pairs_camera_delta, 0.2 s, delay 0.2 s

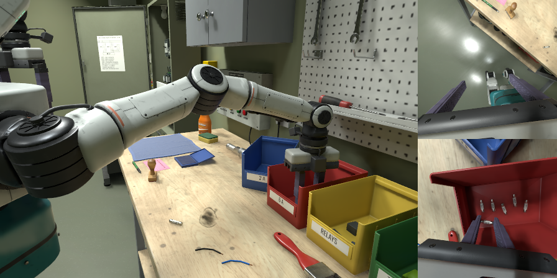R 270 187 763, 1 96 29, 99 -5 13, 37. L -484 -71 747, 1 96 29, 93 10 -35, 128. Camera 442, -1 -96 -29

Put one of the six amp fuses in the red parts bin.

R: position x=+0 y=+5 z=+1 rotation rx=+0.1 ry=+0.0 rz=-0.1 grip=+15 | L: position x=+0 y=+0 z=+0
